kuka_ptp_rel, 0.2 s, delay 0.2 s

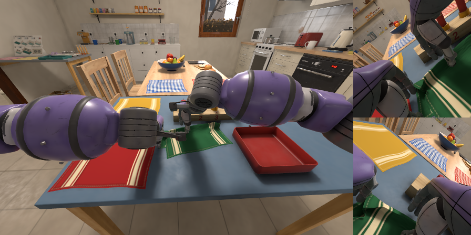R joints 129 35 -86 105 -123 75 -116, 610 -55 30, 2 0 -100, 98 17 2, 36, tips 15 21 124, 21 72 125, 4 72 125, -13 72 121. L joints 131 34 -95 124 40 -87 93, 557 43 20, 21 0 -98, -98 -1 -21, 35, tips 15 -22 124, 21 -72 125, 4 -72 125, -12 -72 122. Torso joints 201. Base. Camera 235 -4 336, 82 -4 -57, -5 -100 0

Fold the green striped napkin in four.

R: PTP_REL {A1 -0.27, A2 -0.09, A3 -0.18, A4 -0.03, A5 -0.36, A6 -0.19, A7 0.19}
R: GRIP(35.9)
L: GRIP(38.5)
